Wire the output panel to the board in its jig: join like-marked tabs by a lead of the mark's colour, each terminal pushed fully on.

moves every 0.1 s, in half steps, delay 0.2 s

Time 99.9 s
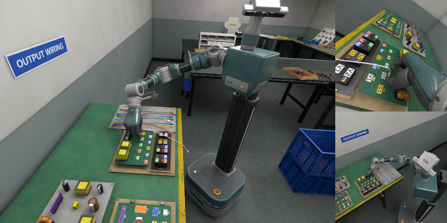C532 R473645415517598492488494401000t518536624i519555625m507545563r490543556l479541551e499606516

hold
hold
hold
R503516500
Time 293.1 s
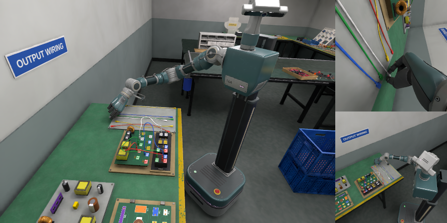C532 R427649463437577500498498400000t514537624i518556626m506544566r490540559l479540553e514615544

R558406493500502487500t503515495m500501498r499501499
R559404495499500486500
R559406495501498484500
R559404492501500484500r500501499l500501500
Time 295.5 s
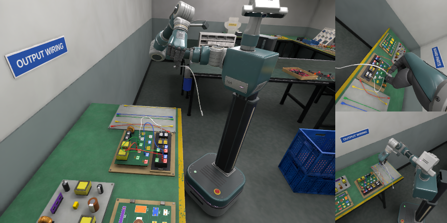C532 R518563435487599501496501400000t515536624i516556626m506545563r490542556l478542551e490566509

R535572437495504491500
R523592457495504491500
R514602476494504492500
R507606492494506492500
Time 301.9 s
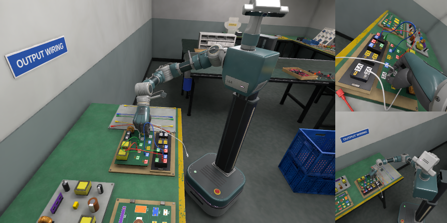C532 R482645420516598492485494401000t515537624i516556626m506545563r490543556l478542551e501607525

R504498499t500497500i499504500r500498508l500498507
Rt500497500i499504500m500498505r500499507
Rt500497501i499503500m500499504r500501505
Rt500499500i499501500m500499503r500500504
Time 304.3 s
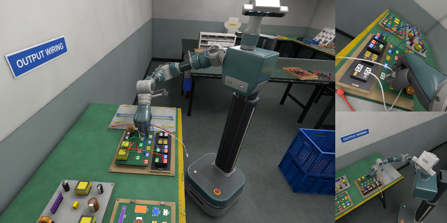C532 R483643420512599493485495401000t515535624i516557626m506544574r490540566l478539559e500606526

Rt500503499i500495498
R503502500t500507498i501490497m500500498r500500498l501500499
R503506500m500500497r500500497l501500497
R503510500m500500497
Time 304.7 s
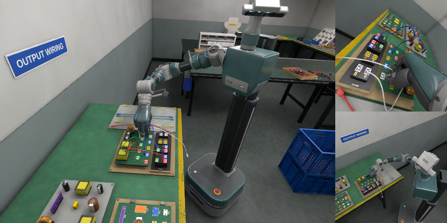C532 R483643420512599493485495401000t515537624i516555626m506544573r490541566l479539559e500605526

R502514503t501507498m500500497r500500497l500500498
R502520503m500500497r500500497l500501498
R502522503m500500497
R502522503
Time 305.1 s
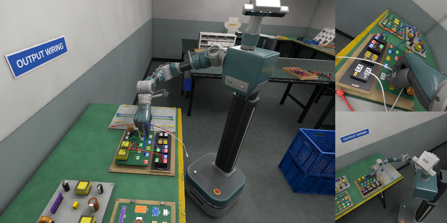C532 R483643420511599492485494401000t515537624i516554626m506544569r490540562l479539556e501606526

Rr500501498l500501499
hold
hold
R503506500t500506498i501493497
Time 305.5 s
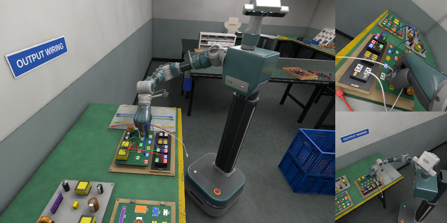C532 R483643420511599492485494401000t515537624i516554626m506544568r490541560l478541554e501606526

R503494498t500502499i500497499
R503492498t500499500i500501500
Rt500499500
Rt500499500i500502500
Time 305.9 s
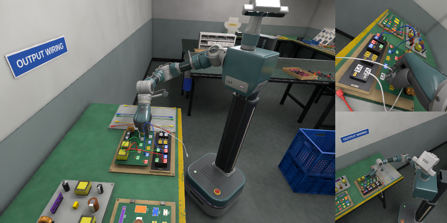C532 R482643419512599493485495401000t515536624i516554626m506544568r490541560l478541554e500606525

Rt500498500i500503500
Rt500497500i499504500
Rt500498500i499505500m500500502r500500502l500500502
hold
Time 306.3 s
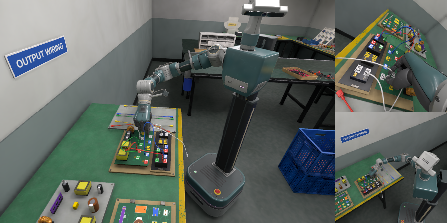C532 R483642419512599493485495401001t515534624i516557626m506544568r490541560l478541554e500605525

Rt500499500i500504500m500500502
Rm500500502r500500502l500500502
Rm500500502r500500502
Rt500499500m500500502r500500502
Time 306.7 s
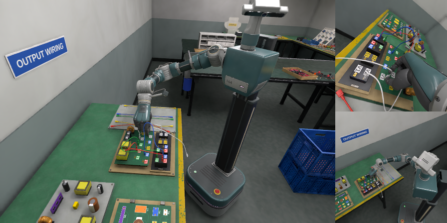C532 R483642419512599493485495401005t515532624i516561626m506544570r490541562l478541556e500605525

Rm500500502r500500502l501500501
Rm500500502r500500502
Rm500500502
Rr500499501l500499501
Rr500499501
hold
Rl501499501
R502500503
R501502504
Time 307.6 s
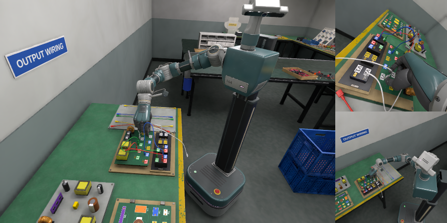C532 R483642419512599493485495401006t515532624i516562626m506544574r490540566l478539559e500605525

R501500504
hold
hold
hold
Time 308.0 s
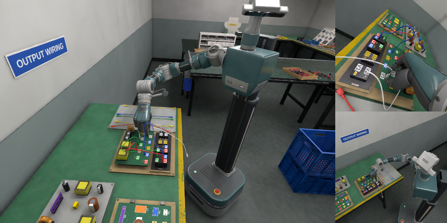C532 R482642420512599493485495401006t515532624i516562626m506544574r490540566l479539559e500605526

R503480500t500499500i500501500e494486502
R502456499t500498500i499502500
R502430499t500498500
R505410496
R506396495501500502500
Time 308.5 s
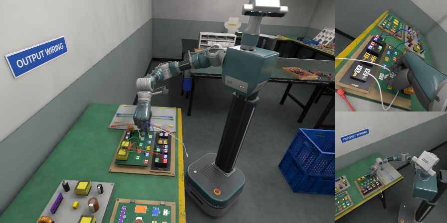C532 R482636420512599493485495401008t515530624i515564626m506544574r490540566l479539559e499602526

R515392496501500504500
R546412504503496510500
R581440513505494516500
R604474520507492519500
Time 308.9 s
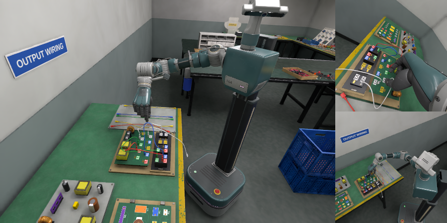C532 R484615420509599493485495401009t515529624i515564626m507544574r490540566l479539559e495594523

R612502524507492522500
R615522525507492522500
R611532523507492519500
R599552514505494514500
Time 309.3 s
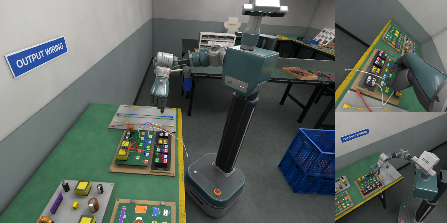C532 R505611424494600498491498400009t515529624i515564626m507544574r490540566l479539559e495593524

R587570508503496508500e509534485
R574586504502498503500
R563594499
R559598498
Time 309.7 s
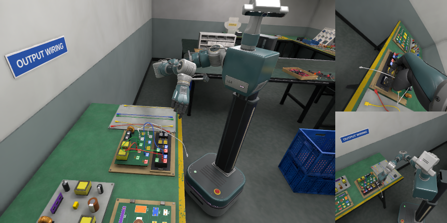C532 R525623427484599501495501400009t515529624i515564626m507544574r490540566l479539559e497601521

R554592498
R537556499
R514520499
hold
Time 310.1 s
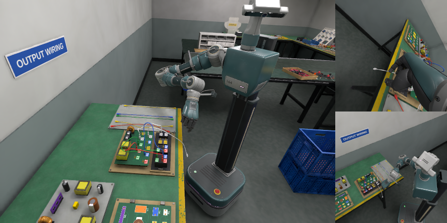C532 R536643427485599502495501400009t515529624i515564626m507544574r490540566l479539559e503612520

hold
hold
R503498500
R504508495501506507500
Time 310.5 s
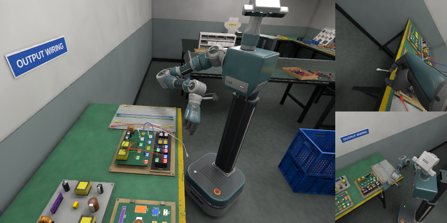C532 R537644427484599502495501400009t515529624i515564626m507544574r490540566l479539559e503613520

R507524482503514518500
R511534471506520524500
R512538470507524525500
R511538471506524528500
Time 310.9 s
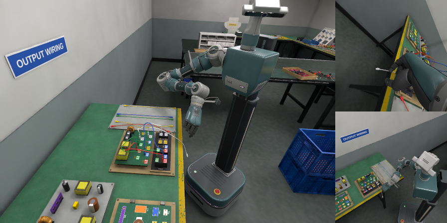C532 R537648424475597506487502401009t515529624i515564626m507544574r490540566l479539559e506618511

R509538473506524528500
R509538473506524528500e533526429
R511538471506524528500
R511538471506522528500
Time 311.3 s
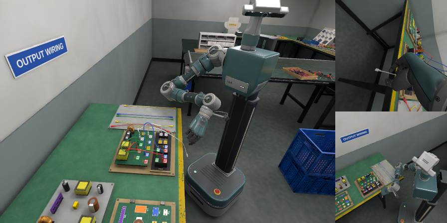C532 R538657419458589517468503405009t515529624i515564626m507544574r490540566l479539559e513626496

R511538471506522528500
R506538475505522526500
R500540480504520522500
R493538491502514516500
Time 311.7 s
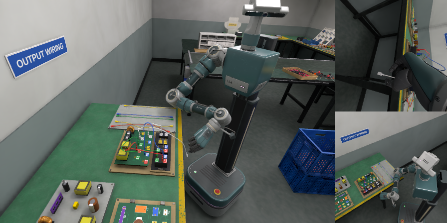C532 R539664413445578529453499412009t515529624i515564626m507544574r490540566l479539559e522630482

R487534503
R486522508
R492510506
hold
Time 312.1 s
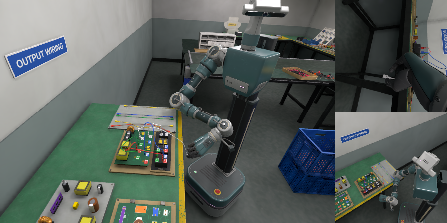C532 R536671413441574533447496415009t515529624i515564626m507544574r490540566l479539559e525632482

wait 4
R501500502
hold
hold
hold
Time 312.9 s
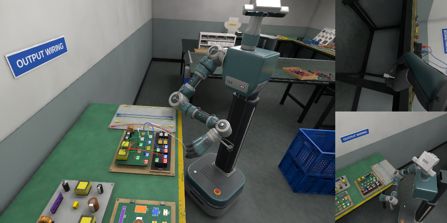C532 R536672413442574533448496415009t515529624i515564626m507544574r490540566l479539559e524632482

R497504502
R495508506503502500500
R496506505
R501502502
hold
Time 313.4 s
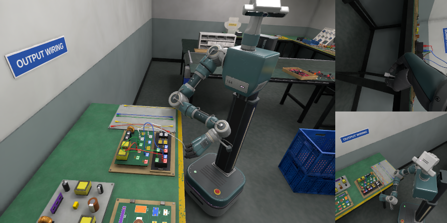C532 R535673414442574534447497415009t515529624i515564626m507544574r490540566l479539559e524633483

hold
R498502501t500505500i501494500
R497504502
Rt500505500i501494500e493496501
Rt500504500i501494500
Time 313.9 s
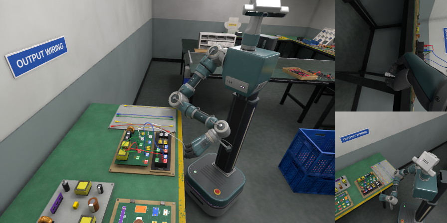C532 R534673415442574534447497415004t515533624i516560626m506544574r490540566l479539559e524633484

Rt500504500i501494500
Rt500502499i500496498
Rt501507497i501492496m500500498r500500498l500501498
Rt501511496i501490495m500500497r500500497l501500497
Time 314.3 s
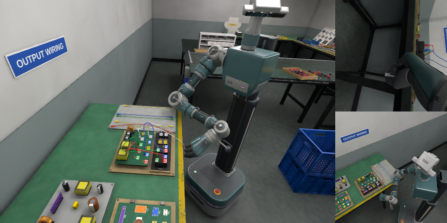C532 R534673415442574534447497415001t515534625i516556626m506544574r490540566l479539559e523632483

Ri501491497m500500497r500500497l501500497
Rt501510497m500500497r500500497l501500497
R503492498499498498500t501511497i502490497m500500497r500500497
R510460487496490495500t501512496i502488495m500500497r500500497l500500498
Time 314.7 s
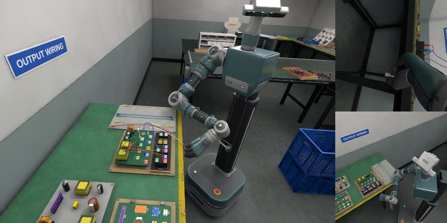C532 R534673415442574534447497415000t515535624i516556625m507544571r490540563l479539556e523632483

R515424473494480492500m500500497r500500497l500500498
R516404468494476489500m500500497l500500498e471466485
R510400470493474488500i502488496m500500497r500501497l500501498e465460487
R493402475491474489500t502513496m500500497e459456499
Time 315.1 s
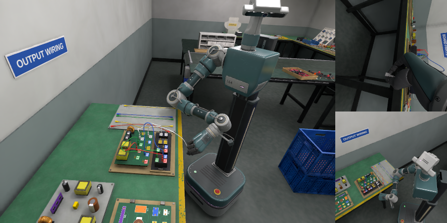C532 R536660410443578524457497410000t515535624i516556625m507544567r490540559l479539553e519628481

R474406482491476489500e454454516
R455412497494476489500t502512496m500501498r499501499l500501499
R444422513494478489500
R438452541494482492500
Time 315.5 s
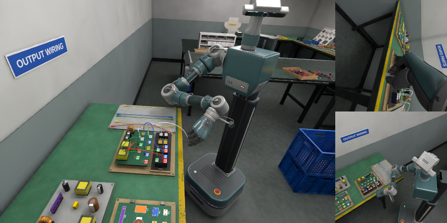C532 R531640405447584510474495403000t515536624i516556626m507545564r490541557l479541552e509618485

R436482565495484494500m500500499r500502499l500501499
R435504576496486495500
R435512573496490495500
R436514555498494497500e491458613
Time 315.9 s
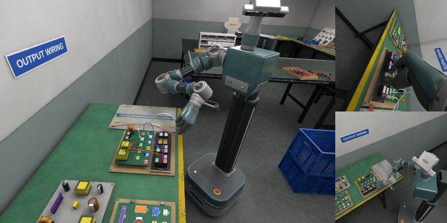C532 R517635417451587500486492401000t515536624i516556626m507545563r490543556l478542551e501611509

R440512534
R450508514500498500500
R467506503
R484502499
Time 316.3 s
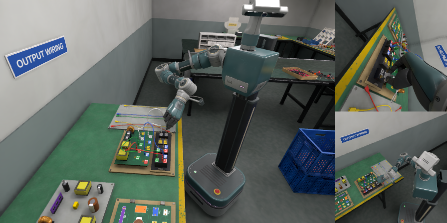C532 R504637425452588497489491401000t515536624i516556626m507545563r490543556l478542551e500604527

R496500501
hold
hold
R510510500
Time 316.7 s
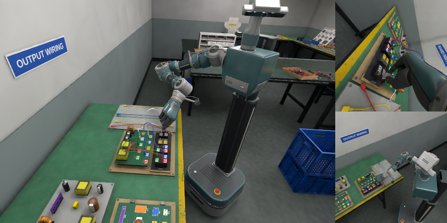C532 R502638425452588497490491401000t515536624i516556626m507545563r490543556l478542551e500603528

R516520501
R513518500
R507508499500500497500
R503502500499500486500
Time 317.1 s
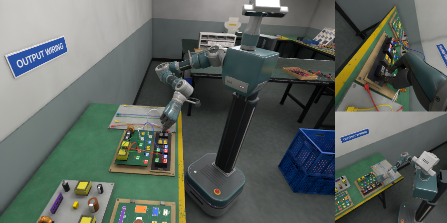C532 R503641425452588497490491401000t515536624i516556626m507545563r490543556l478542551e501605528

R503498500499500476500
R501496502498502468500
R503496500497500467500
R503498500497500467500
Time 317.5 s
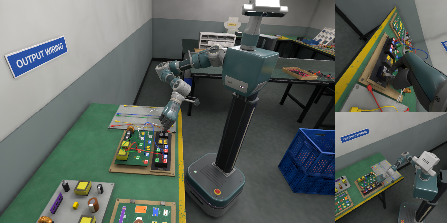C532 R504641426466594497488492401000t515536624i516556626m507545563r490543556l478542551e500603530

R503498500497500470500
R503498500498500468500
R503500500498500468500
R503500500498500468500
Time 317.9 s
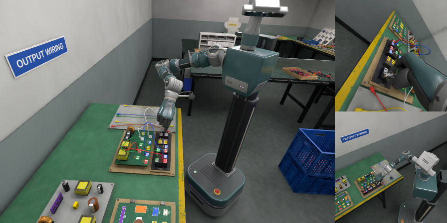C532 R504641426489599495486493401000t514536624i516556626m507545563r490543556l478542550e500600533

R504500499497500470500
R504502499498500481500
R506504501499500493500
hold
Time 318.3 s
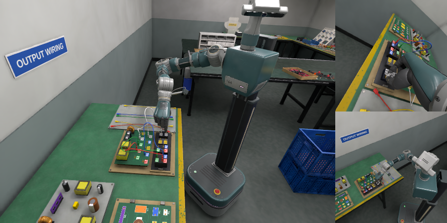C532 R505641425509599493484494401000t514536624i516556626m507545563r490543556l478542550e500599535

hold
Rt503514496i503484494
R508506501
R508510501t503514495
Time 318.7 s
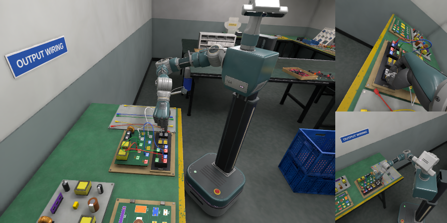C532 R505641426510599492484494401000t514536624i516556626m507545563r490543556l478542550e500599535

R508512501t503515495i502483493
hold
hold
hold
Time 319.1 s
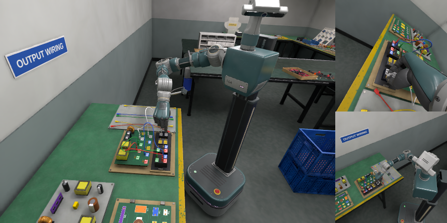C532 R505641426510599492484494401000t513537624i516556626m507545562r490543556l478542550e500599535

R508510501502494499500t505522491i505476489l500500501
R508514501500488500500t505526489i505473487
R508516501501490502500i505472486
R508518501l501500500
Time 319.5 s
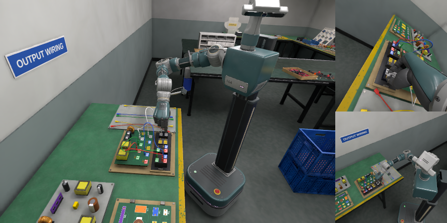C532 R505641425510599492488493401000t512537623i516556626m507545562r490543556l478542551e500599535

Ri505472486
hold
hold
R511518501t506530486i506469483
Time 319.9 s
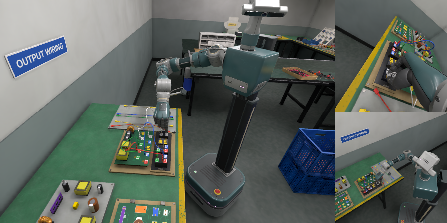C532 R505642425509599492489493401000t512537623i516556625m507545562r490543556l478542551e500599535

R512520503i507468482
R512522503t507531485
R511524501503498498500
hold
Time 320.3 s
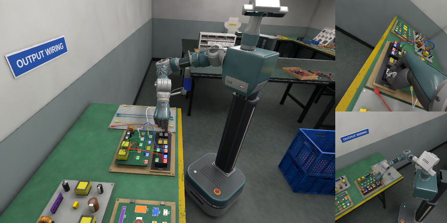C532 R505642426509599492489493401000t512538623i516556625m507545562r490543556l478542551e501599535

hold
R511522501503498500500
hold
hold
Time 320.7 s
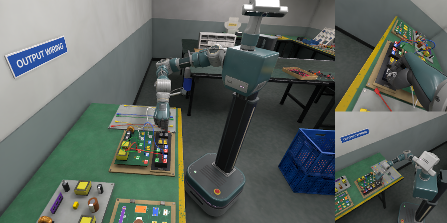C532 R505642425510599492490493401000t512538623i516556625m507545562r490543556l478542551e500599535

R506508501t507530486
R503498500t506523491i505475488m500500502r500499502l500499501
R503498500t504508498i502491496m500499507r500498506l501499503
Rt503498501i500503500l501498507
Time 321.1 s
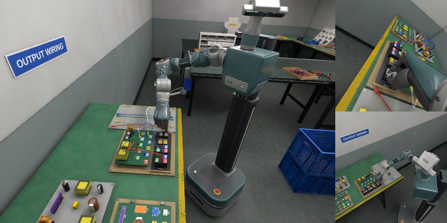C532 R505642425510599493490494401000t512537623i516556625m507545563r490543556l478542551e500599535

Rt502497501i499505500m499499509r500499507l501498506
R504500499t502497500i499504500m499500507r500499505
Rt502497500m499499506r500499503l500500502
Rt501499500m500500505l500500502
